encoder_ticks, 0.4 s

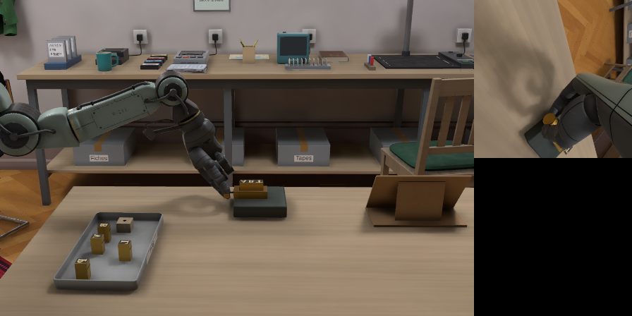R joints -13 31 78 -1 -81 -99, 758 105 44, 58 -49 -65, -1 79 -61, 10, tips 21 35 148, 22 76 150, 8 54 75, -13 51 67. Torso joints 613. Base. Camera 825 -1101 550, -3 94 -33, 100 3 -1
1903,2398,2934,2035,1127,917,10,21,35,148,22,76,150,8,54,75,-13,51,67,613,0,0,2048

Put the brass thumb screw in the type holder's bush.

1982,2380,2961,2243,1147,903,0,23,57,142,24,54,142,8,53,76,-13,51,67,613,0,0,2048
